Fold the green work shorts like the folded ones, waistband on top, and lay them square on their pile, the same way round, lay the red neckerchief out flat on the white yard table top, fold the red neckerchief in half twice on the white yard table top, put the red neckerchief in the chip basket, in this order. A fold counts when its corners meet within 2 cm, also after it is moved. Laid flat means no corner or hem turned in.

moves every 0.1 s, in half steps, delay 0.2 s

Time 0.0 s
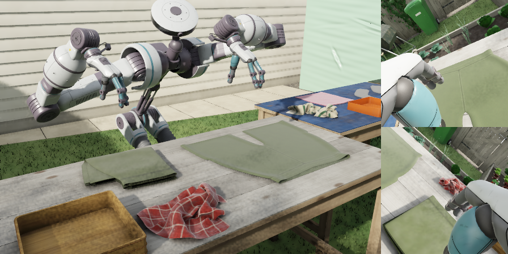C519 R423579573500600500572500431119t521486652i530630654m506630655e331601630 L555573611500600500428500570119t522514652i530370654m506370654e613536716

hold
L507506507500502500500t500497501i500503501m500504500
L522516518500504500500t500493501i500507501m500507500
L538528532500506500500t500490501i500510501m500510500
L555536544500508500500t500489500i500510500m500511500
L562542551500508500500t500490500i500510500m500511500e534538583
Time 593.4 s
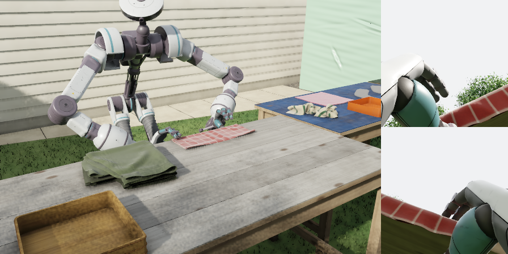C519 R481648622574506433504400496074t522510653i530604655m506604655e347609643 L547641676530513405496599512049t522478653i530407655m506408655e574609821

R494484508t500501500i500499500 L495436489524518505500e526420529
R494484513 L499450480525520503500t500491499i500506499m500504499
R492490514 L502462467528520502500t500498500i500501500m499501500
R492488514 L502462455528520502500i500499500
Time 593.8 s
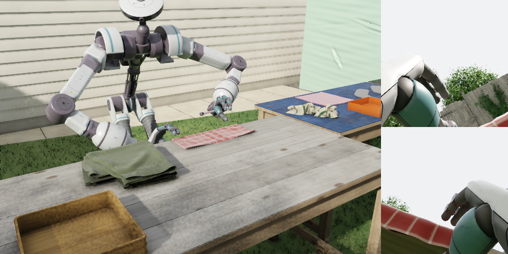C519 R480644623574506433504400496068t521513653i530602655m506603654e345607643 L545627675519530406495595530044t522475653i530410654m506410655e580592827

R492490511m500499500 L499462446528522502500
R493490510e495492497 L498464440528522502500m500499500
R496490509 L496470436528522502500t500501500
R496488509 L493474434528520502500
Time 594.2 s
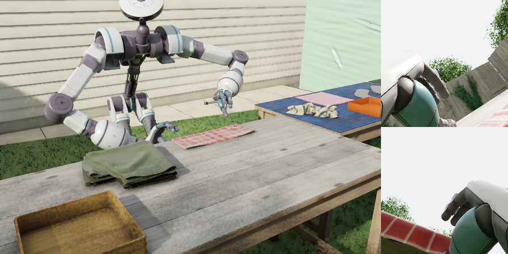C519 R478642626574506433504400496068t521514653i530602655m506603655e342607643 L544621666505548412499588548041t521472653i530411654m505411655e583583828

R495488507 L491482437526520501500
R497486505 L487488442524522500500
R499488502 L488494452521520498500
R500490500 L486494461518518496500
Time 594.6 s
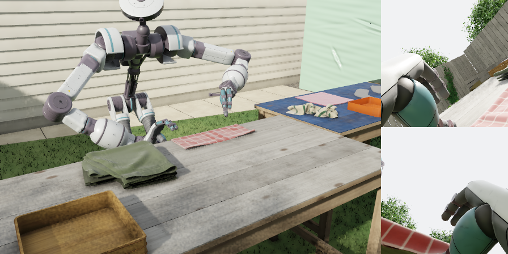C519 R477640628574506433504400496068t521513653i530602655m506602655e341605643 L542617654493563423507577563042t521473653i530411654m506411655e587581819

R500492500 L487496466516514494500
R500494500 L487496466513514495500
L485498465513514495500
L485500465513514495500
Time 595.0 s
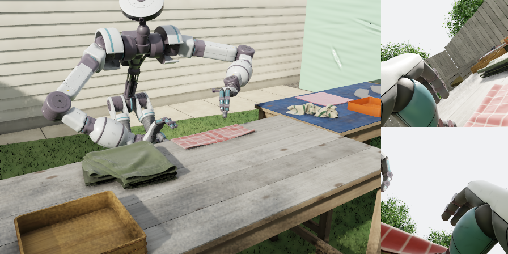C519 R477638628574506433504400496068t521513653i530602655m506602655e340605643 L539616646486572432517569570042t521473653i530410654m506411655e590572807

L485496462513514495500
L482498460516516494500
L478498455516516494500
L476496451519518494500
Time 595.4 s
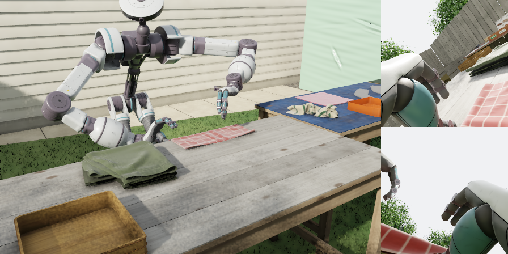C519 R478638628574506433504400496068t521513653i530602655m506602655e340604642 L536617639483579441527562574042t521473653i530410654m506411655e593561795

L471498445522522493500
L467494440523524492500
L464498440524524490500
L463498445523522489500
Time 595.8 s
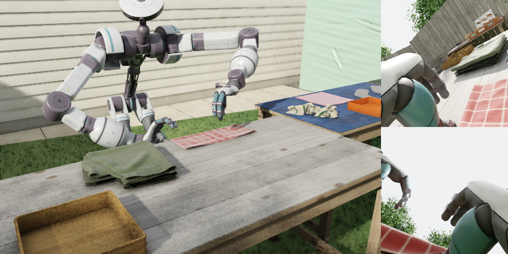C519 R478638628574506433504400496068t521513653i530602655m506602655e340604642 L530616630479586454540550577042t521473653i530410654m506411655e591544776

L461496448523524489500
L455500449521524488500e439432388
L449504447519524484500e434444389
L447514447517524483500
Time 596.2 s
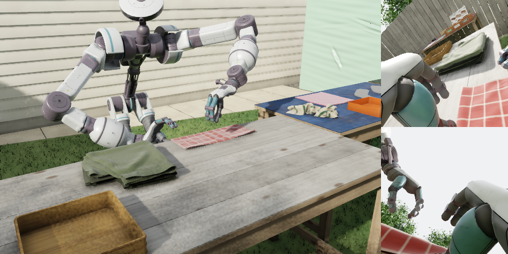C519 R477638628574506433504400496068t521513653i530602655m506602655e340604642 L523616619479594472556535575042t521473653i530410654m506411655e583526752

L445518446516524482500
L445526449516524482500
L443530452516526482500
L446532459514524483500
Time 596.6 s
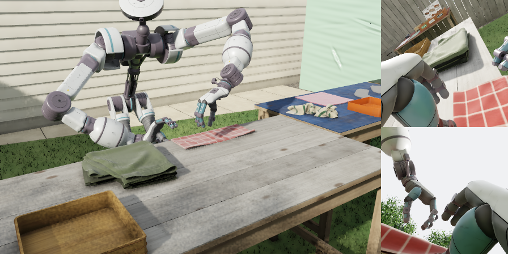C519 R477638628574506433504400496068t521513653i530602655m506602655e340604643 L513619609487598486571519568042t521473653i530410654m506411655e569517731

L451530465513522485500e437516426
L461526475511516488500e457524447
L471520482509512491500e469526461
L481512489503508495500e482514480
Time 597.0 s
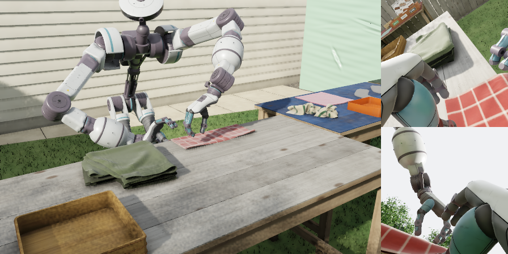C519 R477638628574506433504400496068t521513653i530602655m506602655e340604643 L503626602497600497583504556042t521473653i530410654m506411655e554517712

Le491504491
hold
hold
hold
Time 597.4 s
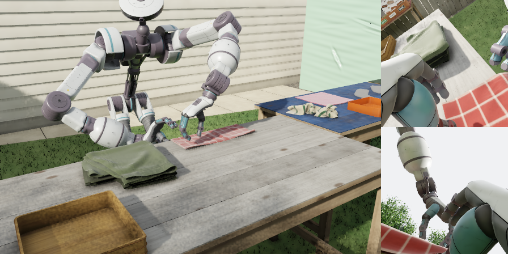C519 R477638628574506433504400496068t521513653i530602655m506602655e340604643 L499628600500600500585500552042t521473653i530410654m506411655e550520707

Rt500501500i500498500m500498500
Rt500505500i500495500m500495500
Rm500495500
Rt500505500i500495500m500495500
Rt500504500i500495500m500495500
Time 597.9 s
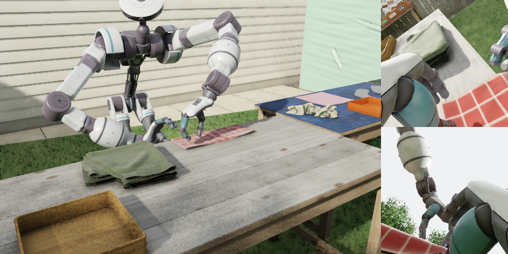C519 R477638628574506433504400496065t521515653i530600655m506600655e340604643 L499628600499600500585500552042t521473653i530410654m506411655e550520707

Rt500504500i500495500m500495500
Rt500499500i500495500m500495500
Ri500495500m500495500
Ri500495500m500495500
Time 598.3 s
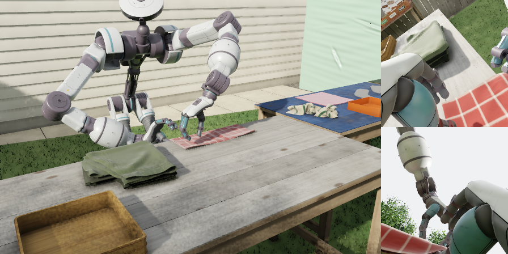C519 R477638628574506433504400496054t522519653i530593655m506594655e340604643 L499628600499600500585501552042t521473653i530410654m506411655e550520707

Ri500495500m500495500
Ri500495500m500495500
Ri500495500m500495500
Ri500495500m500495500
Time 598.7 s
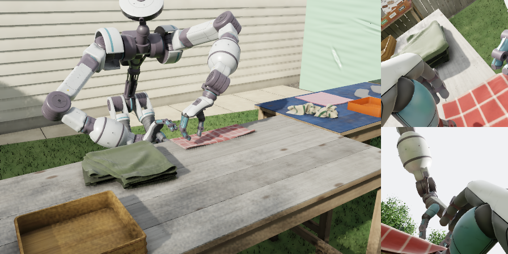C519 R477638628574506433504400496049t521518653i530587655m506588655e340604642 L499628600499600500585501552042t521473653i530410654m506411655e550520707

Ri500495500m500495500
Ri500495500m500495500
Ri500495500m500495500
Ri500495500m500495500
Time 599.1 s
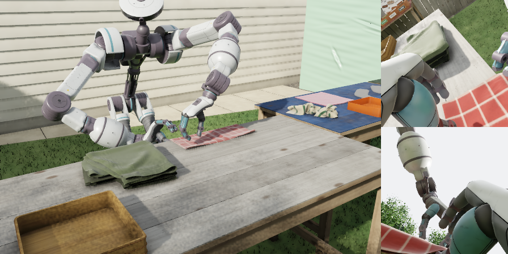C519 R477638628574506433504400496043t522517653i530581655m506581655e340604642 L499628600499600500585501552042t521473653i530410654m506411655e550520707

Ri500495500m500495500
Ri500495500m500495500
Ri500494500m500495500
Ri500494500m500495500
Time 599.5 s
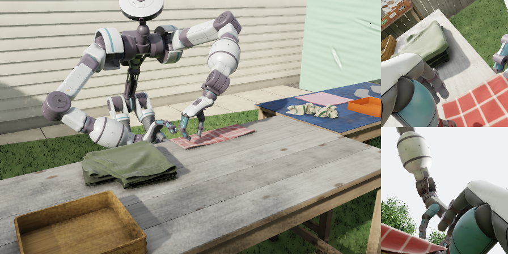C519 R477638628574506433504400496037t522517653i530575655m506575655e340604643 L499628600499600500585501552042t521473653i530410654m506411655e550520707

Ri500494500m500495500
Ri500494500m500495500
Ri500494500m500494500
Ri500494499m500494500
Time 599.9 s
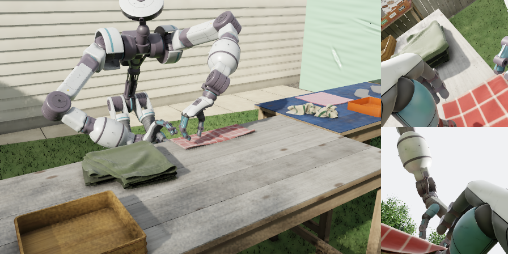C519 R477638628574506433504400496031t522517653i530568655m506569655e340604643 L499628600499600500585501552042t521473653i530410654m506411655e550520707

Ri500495499m500494500
Rt500516499i500494498m500498499
Rt500509500i500499500m500498500
Rt500509500m500499500
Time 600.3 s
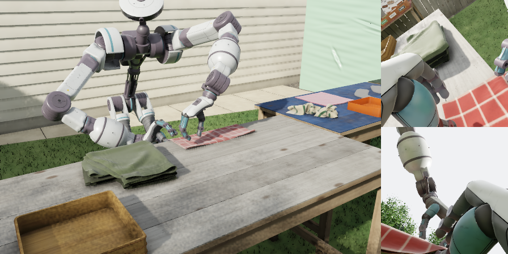C519 R477638628574506433504400496024t522517653i530561654m506562655e340604643 L499628600499600500585501552042t521473653i530410654m506411655e550520707

Rt501520497i499494497m500495498
Rt502532493i499486493m500492495
Rt503540489i499482491m501491494
Ri499489495
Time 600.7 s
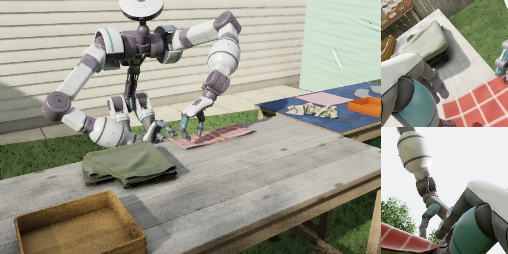C519 R477638628574506433504400496017t522521654i530558653m506560654e340604643 L499628600499600500585501552042t521473653i530410654m506411655e550520707

Rm500497499
Rt502537490
Rt502538489m500499500
Rt503539489 L499500502
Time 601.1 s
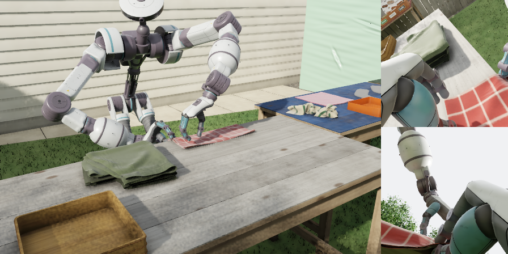C519 R477639628574507433505400495002t522526654i529545647m507552649e340605643 L500628600499600500585500552042t521473653i530410654m506411655e550520707

hold
R500492500
Rt503539489
R500494500
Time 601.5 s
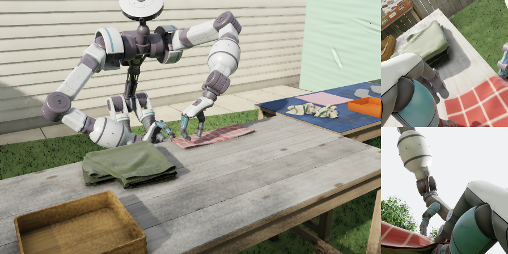C519 R477639628574507433505400495002t522526654i529545647m507552650e340605643 L499628600499600500585500552042t521473653i530410654m506411655e549520707

L499506502e506512502
R502496501 L499512502e507518500
R502496501 L502516501501500498500e506520499
R500496500 L500514500e507522500
R500498500 L500516500e506518502
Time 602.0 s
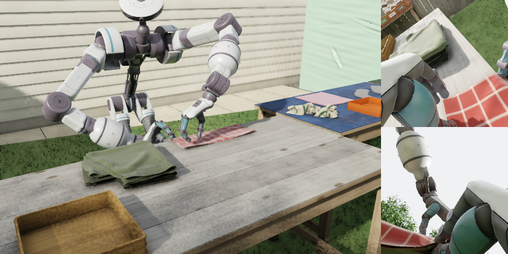C519 R477639628574507433505400495001t522527654i529545648m507552650e340605643 L499630600499600500585500552042t521473653i530410654m506411655e550522707

L499516502
R500500500 L499516502
Rt503538489 L500514500
R500500500498500499500 L500512500
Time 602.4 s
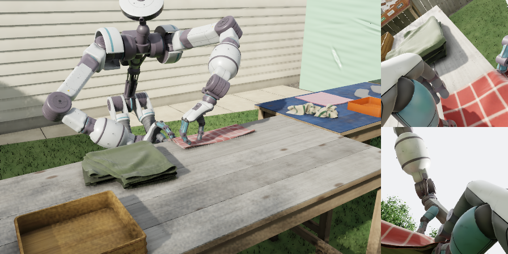C519 R477640628574506433504400495001t522527654i529545648m507553650e341605643 L499633600500600501585500552042t521473653i530410654m506411655e551526706

R500502500 L500508500
L499506502
R500502500 L500506500
R500504500 L499508502
